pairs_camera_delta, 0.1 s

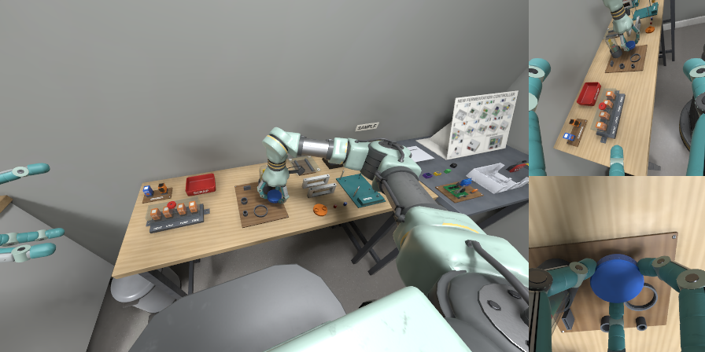R 41 74 686, 0 72 69, -37 64 -67, 50, tips 0 -32 146, 28 16 146, -30 17 146. L -373 70 300, 70 -11 71, 67 45 -59, 142, tips 0 82 147, 71 -41 147, -71 -41 147. Base. Camera 583, 0 -72 -70

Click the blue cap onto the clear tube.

R: position x=+0 y=-42 z=-41 rotation rx=+0.0 ry=+0.0 rz=-0.1 grip=-15 thumb thumb_x=+0 thumb_y=+29 thumb_z=-13 index index_x=-38 index_y=-23 index_z=-24 middle middle_x=+38 middle_y=-22 middle_z=-23 | L: position x=+0 y=+0 z=+0 rotation rx=+0.1 ry=+0.0 rz=+0.0 | base forward=+0 left=+0 turn_left=+0.0
